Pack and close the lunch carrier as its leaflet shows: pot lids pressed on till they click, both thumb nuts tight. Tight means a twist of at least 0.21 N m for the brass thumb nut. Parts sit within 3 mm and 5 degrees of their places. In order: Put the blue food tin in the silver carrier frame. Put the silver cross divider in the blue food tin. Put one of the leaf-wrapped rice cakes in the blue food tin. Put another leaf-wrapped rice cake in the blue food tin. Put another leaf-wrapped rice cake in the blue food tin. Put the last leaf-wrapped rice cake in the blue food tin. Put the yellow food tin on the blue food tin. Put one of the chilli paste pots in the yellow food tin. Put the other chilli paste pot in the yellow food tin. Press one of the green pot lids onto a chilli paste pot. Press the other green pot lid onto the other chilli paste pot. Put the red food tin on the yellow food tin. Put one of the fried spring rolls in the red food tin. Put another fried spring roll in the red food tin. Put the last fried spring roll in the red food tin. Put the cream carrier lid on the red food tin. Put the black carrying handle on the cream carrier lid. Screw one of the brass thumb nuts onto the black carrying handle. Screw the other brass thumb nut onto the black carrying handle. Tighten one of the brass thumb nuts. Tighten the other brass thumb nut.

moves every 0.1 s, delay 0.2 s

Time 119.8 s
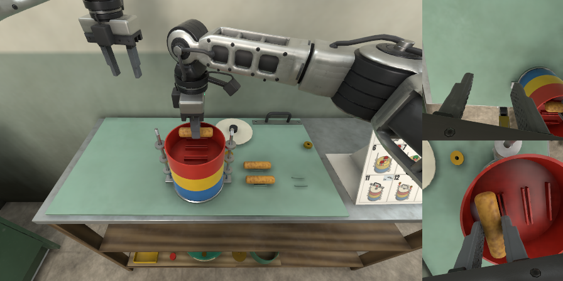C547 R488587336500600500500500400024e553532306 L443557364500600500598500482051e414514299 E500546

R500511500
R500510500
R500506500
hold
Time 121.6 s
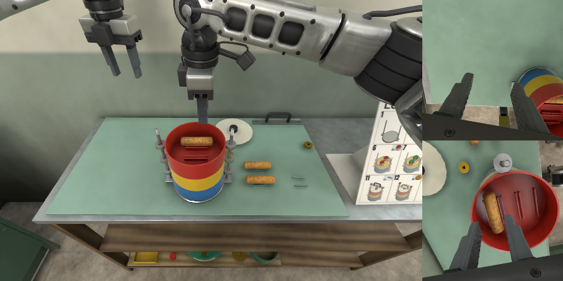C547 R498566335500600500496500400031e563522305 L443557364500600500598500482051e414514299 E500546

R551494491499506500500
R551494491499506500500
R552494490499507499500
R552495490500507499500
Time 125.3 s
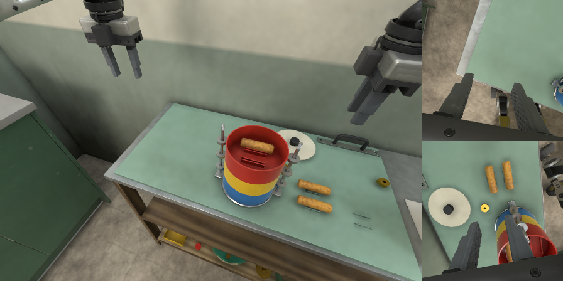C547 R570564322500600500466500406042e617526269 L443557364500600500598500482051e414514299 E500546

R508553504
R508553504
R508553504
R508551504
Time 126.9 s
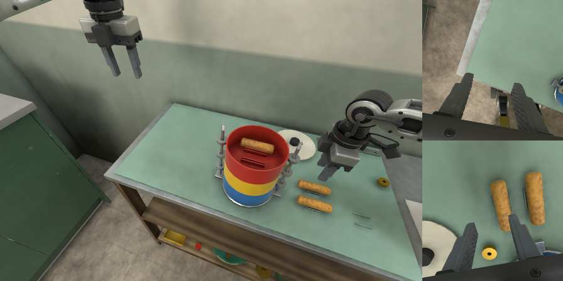C547 R575614321500600500465500406042e618541266 L443557364500600500598500482051e414514299 E500546

R499519497
R500510499
hold
hold
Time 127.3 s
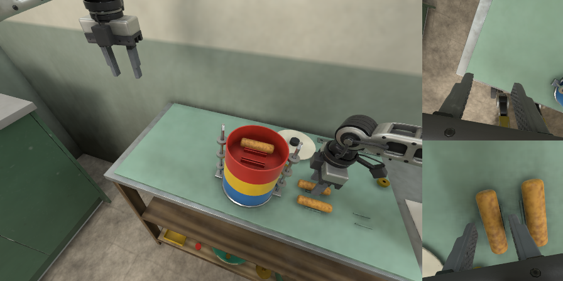C547 R575623319500600500465500406042e617544266 L443557364500600500598500482051e414514299 E500546

hold
R500500500500500500480
hold
hold
hold
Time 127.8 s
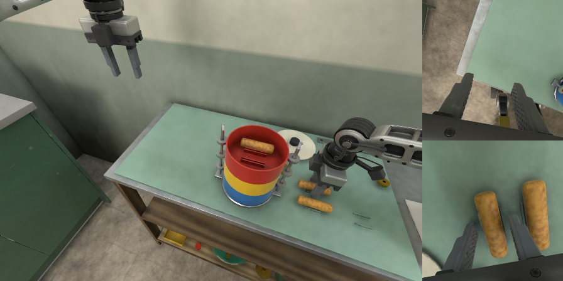C547 R575623319500600500465500406024e617544266 L443557364500600500598500482051e414514299 E500546

R499492499 L507500499
R497479497500500500497 L518500498
R495466493 L532500496
R492457489500500500500 L542500494
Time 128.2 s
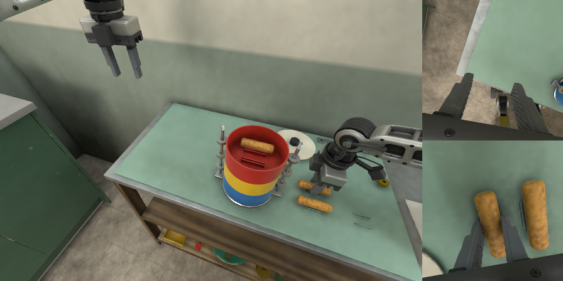C547 R574621319500600500465500406024e618543266 L445557364500600500598500482051e416514299 E500546

R488454484 L547500494
R485456480 L547500494
R480461475 L547500494
R475466472 L548500494
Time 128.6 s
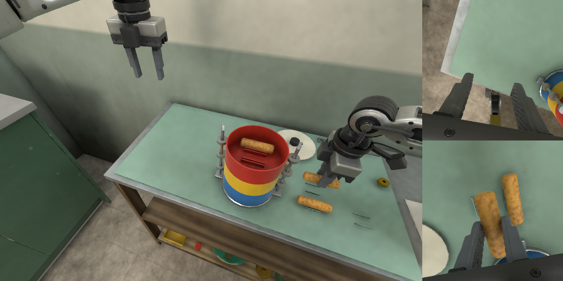C547 R569600312500600500465500406024e621537262 L466557361499600500598501482051e426513302 E500546

R470469473e496490509 L548500494
R467470476e492490517 L548500494
R463470483e486491527 L542500495
R461470492 L532500496500499499500
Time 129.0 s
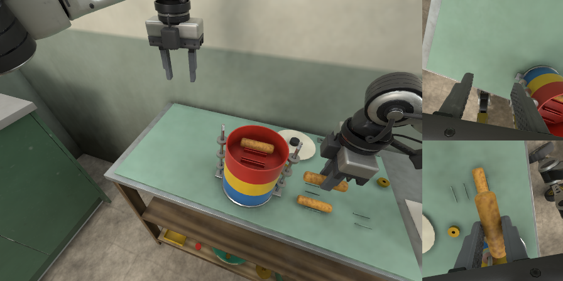C547 R557586301500600500465500406024e619533265 L487557358500600500598501482051e441513304 E500546

R459474504500499500500 L519500498
R457482515 L508500499500500500500
R457490524
R459495531
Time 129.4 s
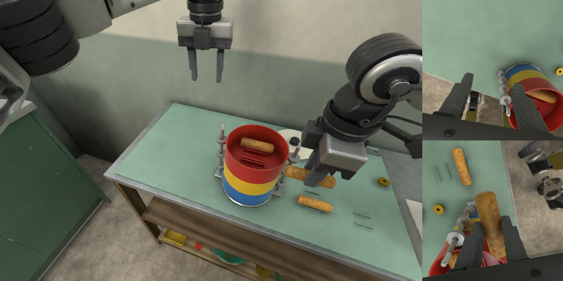C547 R539575302500600501466501406024e608529282 L496557357500600500598500483051e449513304 E500546

R465498530
R473500525
R484501517 L500500500
R494500508
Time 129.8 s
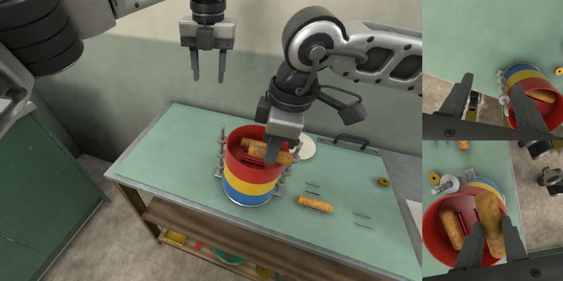C547 R525573312501600500466500406024e593528294 L496557357500600500598500482051e449513303 E500546

R499500502
hold
hold
R501514500499500500500
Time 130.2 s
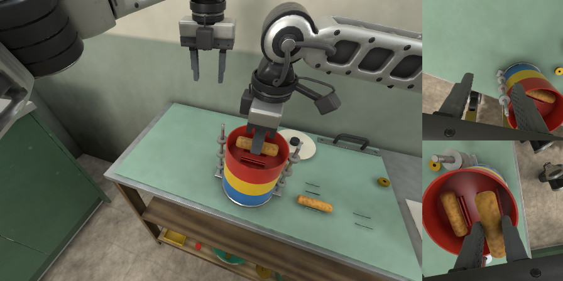C547 R522573316500600500466500406024e591528295 L496557357500600500598500482051e449513304 E500546

R501527500
R501531500
R500528500
R500521500
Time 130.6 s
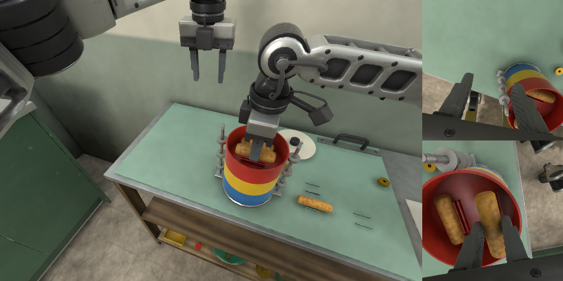C547 R523584316500600499466499406024e591533295 L496557357500600500598500482051e449513304 E500546

R500514500e499502500
R500511500
R500509500
R500506500
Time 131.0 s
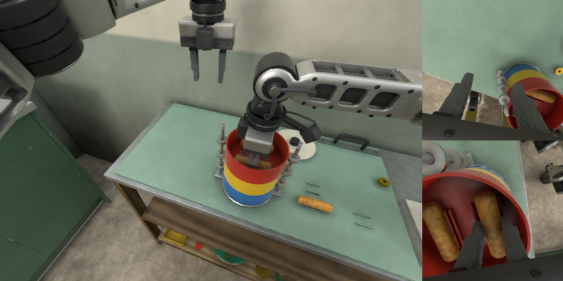C547 R523591316500600499466499406024e591536295 L496557357500600500598500482051e449513304 E500546

hold
hold
R500502500499500499507
hold
hold
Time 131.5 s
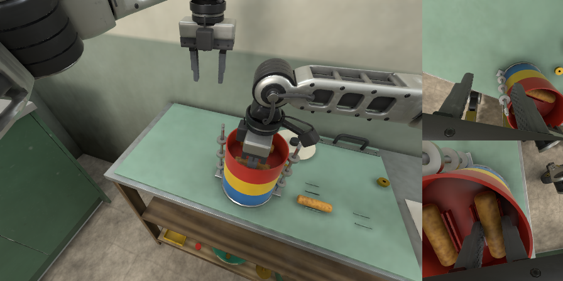C547 R522591316501600499466500406030e591536295 L496557357500600500598500482051e449513304 E500546

R501502500500500500500
R501499500
R501487500
R500472500
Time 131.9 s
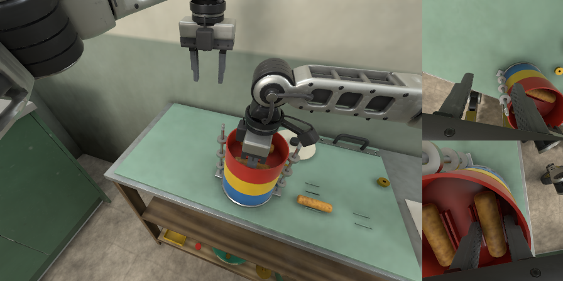C547 R523591316501600499466500406031e591536295 L496557357500600500598500482051e449513304 E500546

R503459499500497500500
R507455499501494500500
R513466498501489499500
R519480496501484499500
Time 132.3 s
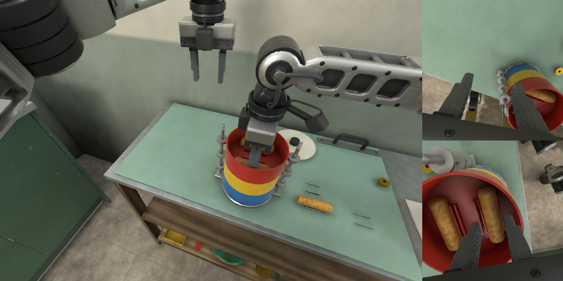C547 R524578315501600500469500405031e592529294 L496557357500600500598500482051e449513304 E500546

R522489496502482499500
R523493496502481499500
R523494496502481498500
R523495496502481498500
